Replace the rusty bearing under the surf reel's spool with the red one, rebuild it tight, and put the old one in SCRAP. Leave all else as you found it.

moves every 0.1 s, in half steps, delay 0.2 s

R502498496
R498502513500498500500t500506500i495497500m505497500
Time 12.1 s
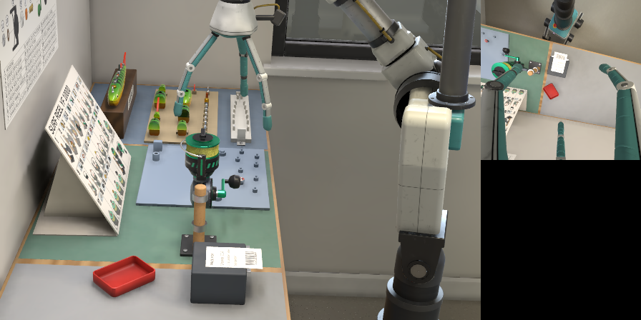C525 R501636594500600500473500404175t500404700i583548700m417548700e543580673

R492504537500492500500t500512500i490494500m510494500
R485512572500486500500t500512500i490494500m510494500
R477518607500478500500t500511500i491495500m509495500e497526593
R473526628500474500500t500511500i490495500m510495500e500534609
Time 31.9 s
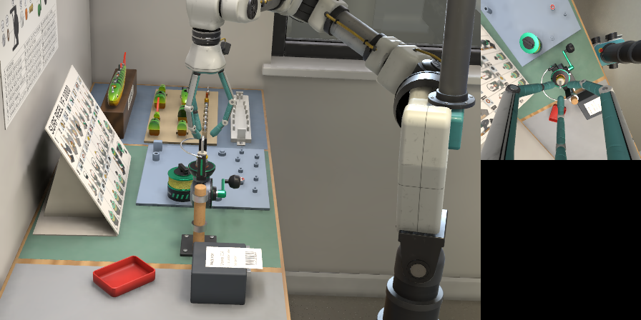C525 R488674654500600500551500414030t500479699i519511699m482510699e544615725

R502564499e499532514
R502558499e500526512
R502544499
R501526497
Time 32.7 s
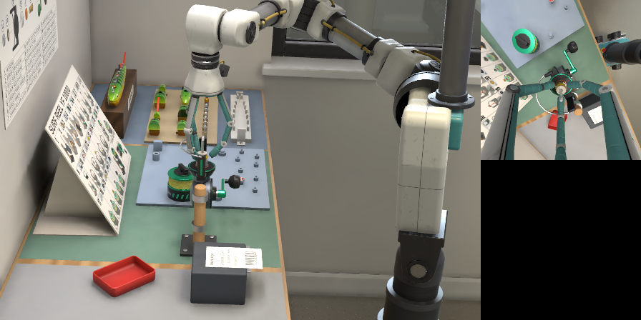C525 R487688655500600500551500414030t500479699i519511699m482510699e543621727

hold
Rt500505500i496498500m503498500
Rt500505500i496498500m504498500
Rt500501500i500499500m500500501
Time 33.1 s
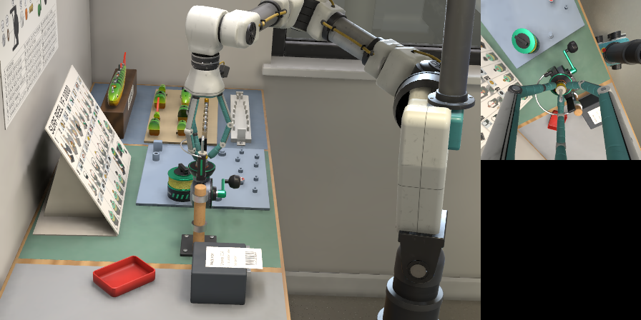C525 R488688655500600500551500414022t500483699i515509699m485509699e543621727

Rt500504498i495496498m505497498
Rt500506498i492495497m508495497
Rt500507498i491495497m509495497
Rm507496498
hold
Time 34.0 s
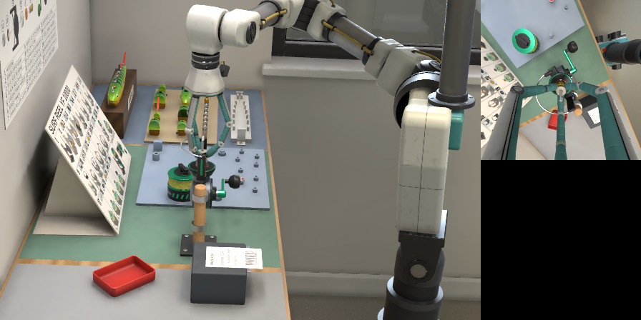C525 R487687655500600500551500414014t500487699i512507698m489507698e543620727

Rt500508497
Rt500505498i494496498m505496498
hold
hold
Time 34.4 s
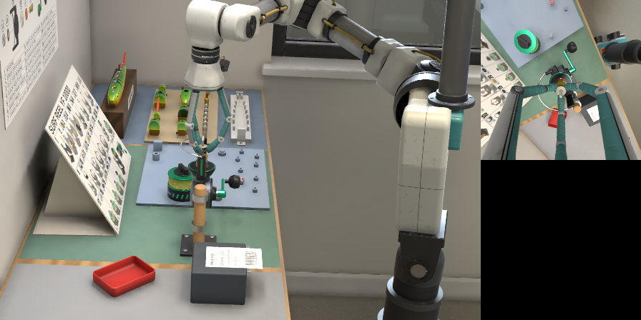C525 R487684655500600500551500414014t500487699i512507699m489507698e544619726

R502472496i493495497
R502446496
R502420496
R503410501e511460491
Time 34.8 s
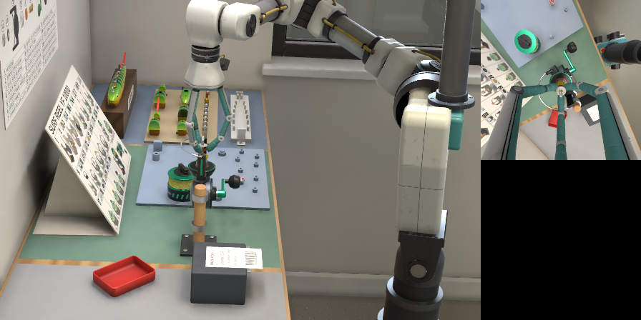C525 R487681655500600500551500414014t500487699i512507699m489507699e544618726

R510416520e521464504
R516430546e536476525
R529456583e556498555
R536482616e573516575
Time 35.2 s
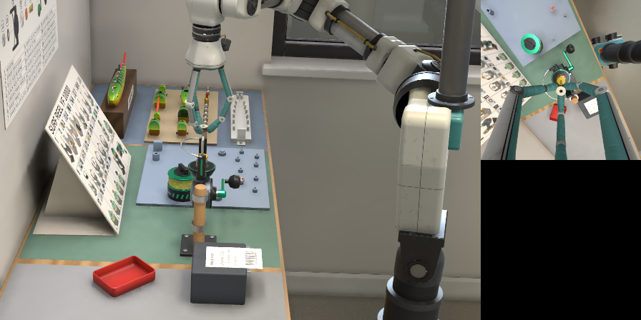C525 R488670656500600500551500414014t500486699i512507699m489507699e547612726

R543508635e585534589
R547526642e594546591
R546540640e595552585
R545550638e598556579
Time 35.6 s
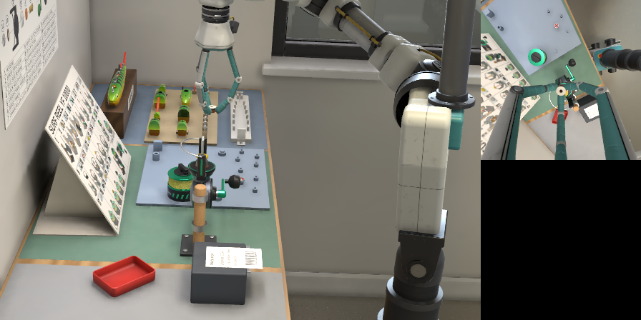C525 R494667677500600500551500414014t500486699i512507699m489507699e559615738

R543556635e598556570
R544564632e598560563
R543572628e596562555
R541580624e596558548
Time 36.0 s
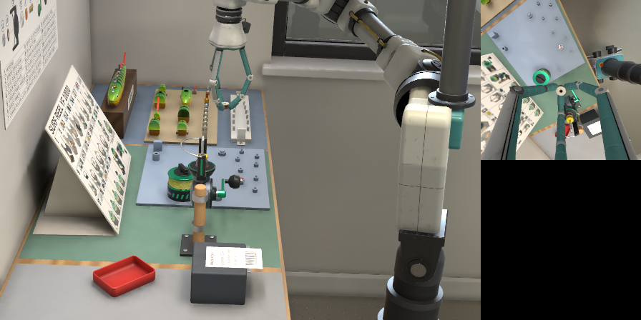C525 R500675696500600499551500414014t500486699i512507699m489507699e574624750

R539590616
R538598610
R533612599502500499500
R528620586
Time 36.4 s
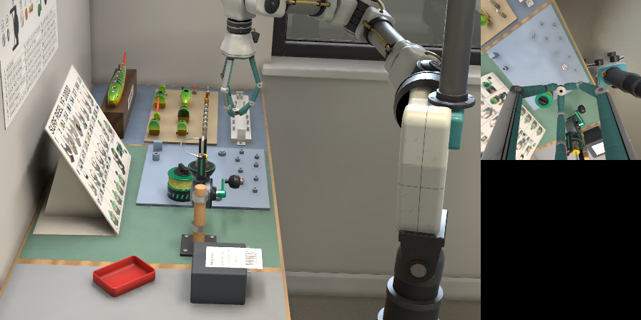C525 R506688716500600499551499414014t500486699i512507699m489507699e589633757

R522622561
R515616540
R510596520m505495498
R504576507
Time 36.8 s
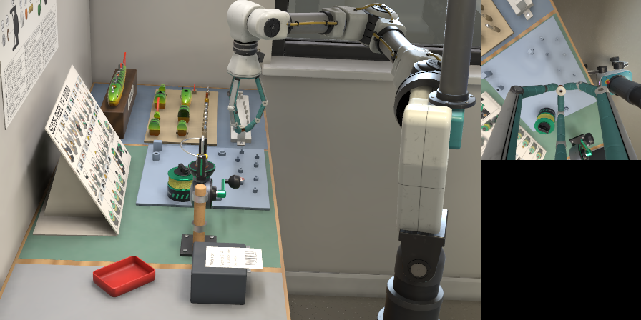C525 R510707729501600499551499414014t500486699i512507699m489507699e597641759

R503546501
hold
hold
Ri494495498
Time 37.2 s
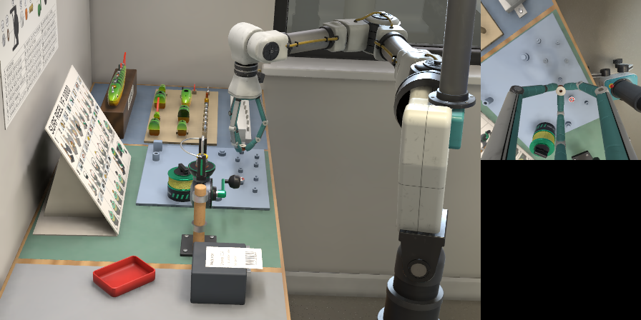C525 R511719731501600500551500414014t500486699i512507699m488506699e598645759

hold
hold
hold
hold
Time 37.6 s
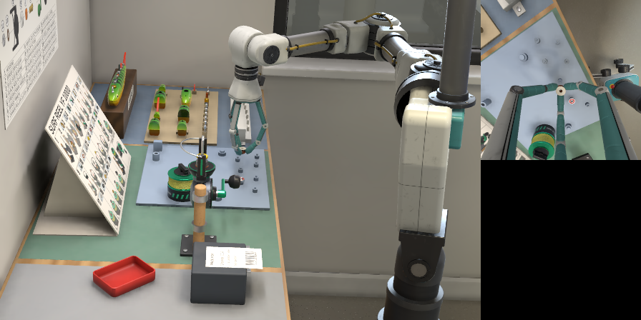C525 R511719731501600500551500414014t500486699i512506699m488506699e598645760

hold
R500522500e503502501
R500544500e500508500
R500558500e500512500
R499558498
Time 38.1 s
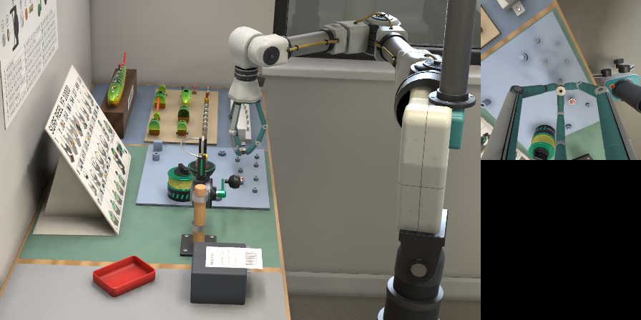C525 R511722731501600500551500414014t500486699i512506699m488506699e598645760

R501546497t500505499i494494497m506497498
R502536496t500504499i495496498m505498498
Rt500501499i498499499m502499499
Rt500500499i500501500m499500500
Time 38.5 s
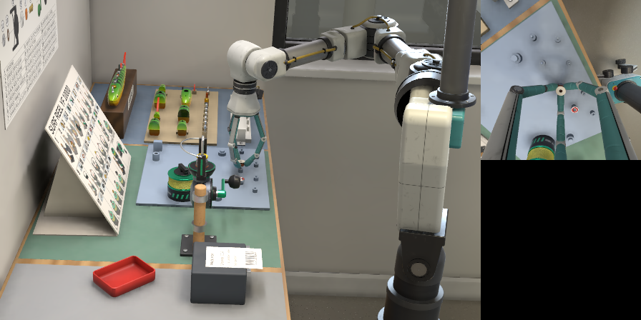C525 R511730731501600500551500414014t500486699i512506699m489506699e597647759

Rt500499500i501501500m498500500
Rt500498500i502501500m498501500
R502498499t500498500i502501500m498501500
Rt500497500i503502500m497502500
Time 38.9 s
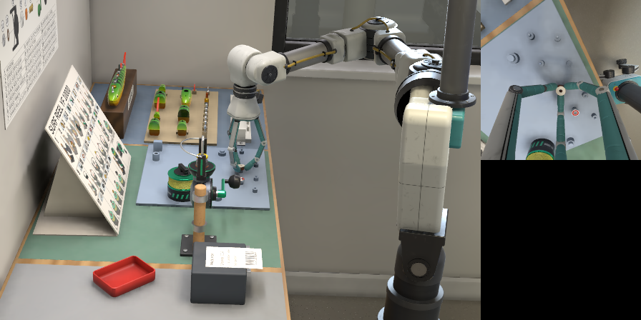C525 R511732731501600500551500414018t500484699i513507699m487507699e598647759

Rt500497500i503502500m496502500
Rt500497501m497502501
Ri502501501
hold
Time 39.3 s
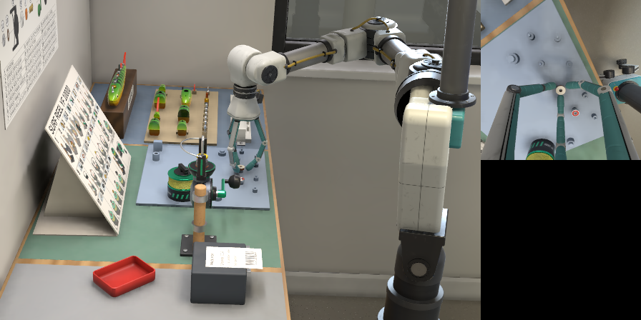C525 R511732732501600500551500414028t500480700i518510700m482510700e598647759

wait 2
R501480497
R501460495t500499500i501501500m499501500
R501438478
R502426457
R502432429
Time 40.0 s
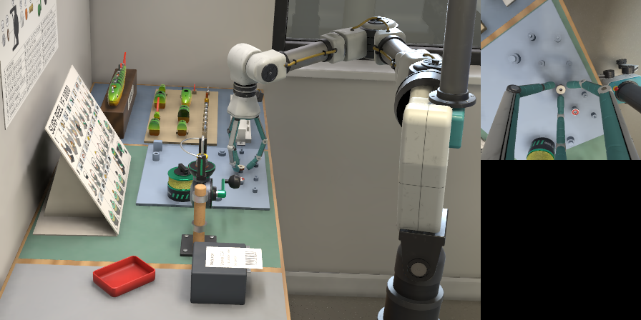C525 R511729731500600500551500414029t500479700i519510700m482510700e598646759

R504446409
R505474411e465488493
R504500425e471494494
R502522452
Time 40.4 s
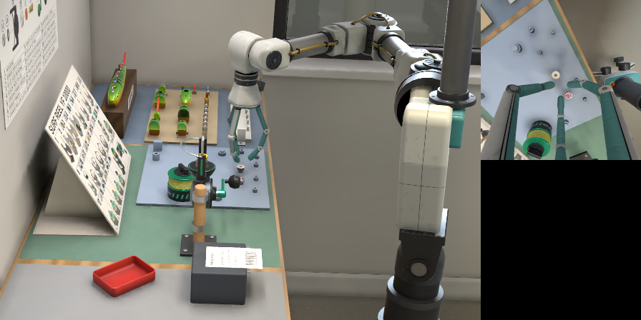C525 R511719721500600500551500414031t500479700i519511700m481511700e594644759

R502532476
R503526489
R503516493
hold
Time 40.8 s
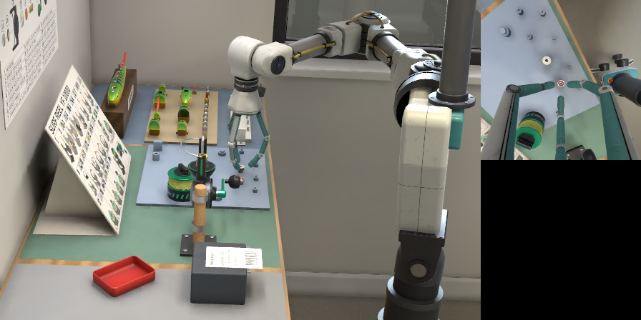C525 R511722714501600500551500414031t500479700i519511700m481511700e591644758

R501500497
hold
hold
hold
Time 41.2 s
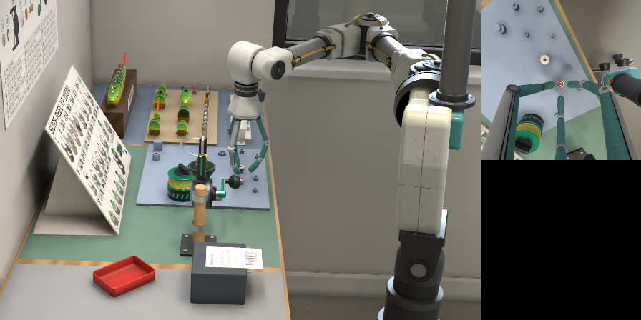C525 R511724714501600500551500414031t500479700i519511700m481511700e591645758

R502518499
R501538502
R501548502
R502542499
R501526497
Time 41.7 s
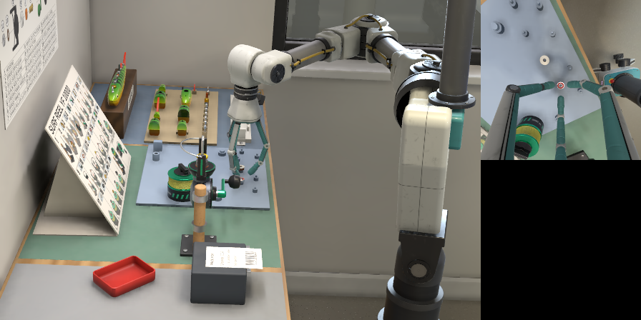C525 R511728714501600500551500414031t500479700i519511700m481511700e591646758

hold
hold
Rt500503500i497498500m503498500
R502498499t500505500i495497500m505497500
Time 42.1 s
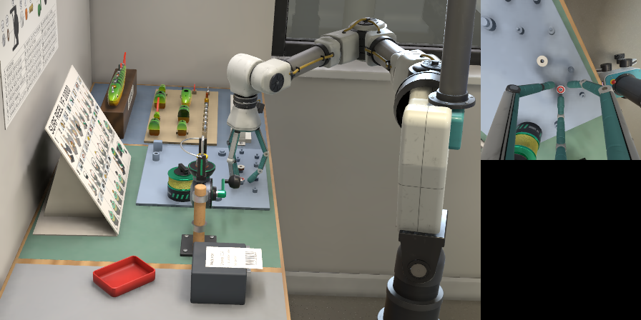C525 R511732714501600500551500414031t500479700i519511700m481511700e590648758

Rt500505500i495497500
Rt500505500i495497500m505497500
Rt500505500i495497500m505497500
Rt500505500i495497500m505497500
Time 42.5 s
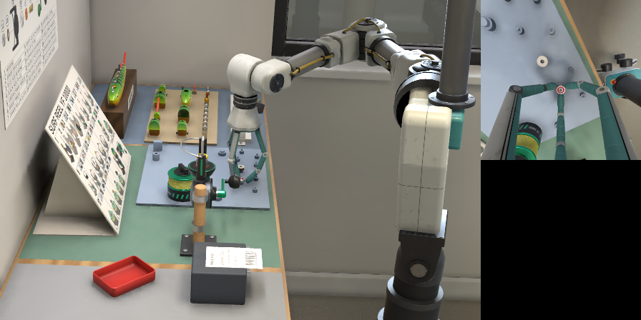C525 R511732714501600500551500414019t500484700i514508700m487508700e591648758

Rt500502499i497498499m503498499
Rt500506497i492495496m508495496
Rt500510496i487492494m513492494
hold
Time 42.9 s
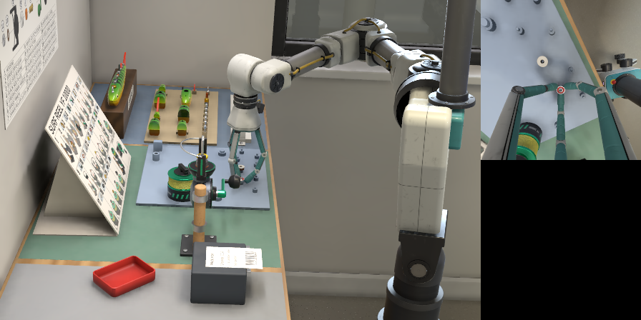C525 R511732714501600500551500414015t500486699i512507700m488507700e591648758

Ri488493495
hold
hold
R501482497
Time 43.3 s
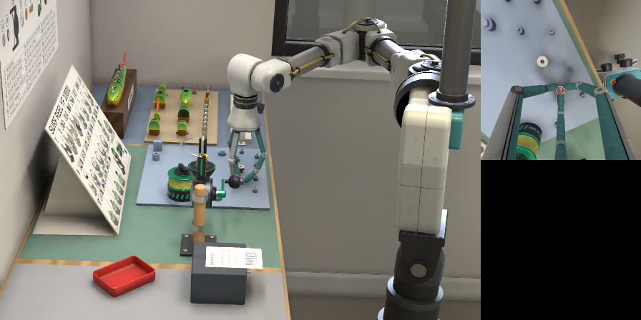C525 R511732714501600500551500414014t500487699i511506699m489506699e591648758

R501464497
R499430494
R496400486e496464498
R493378472e488452495
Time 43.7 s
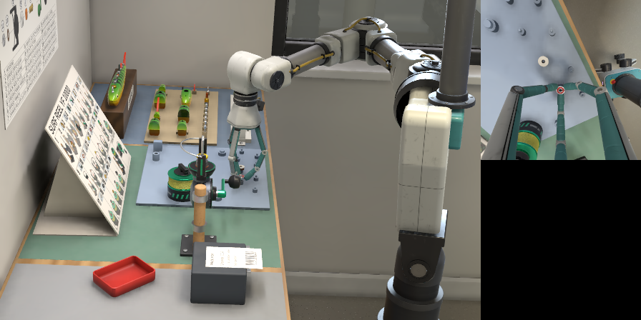C525 R511728714500600500551500414014t500487699i511506699m489506699e591647758

R487364459
R481364444
R475366431
R471372420
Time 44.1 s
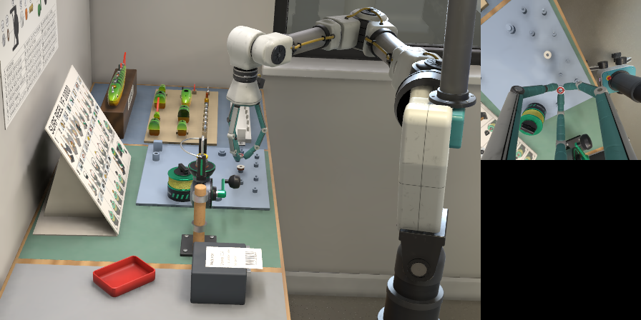C525 R509708709500600500551500414013t500487699i511506699m489506699e587639757

R467378410e427438464
R467386401e423436457
R464394396e422436451
R461400388e417440442
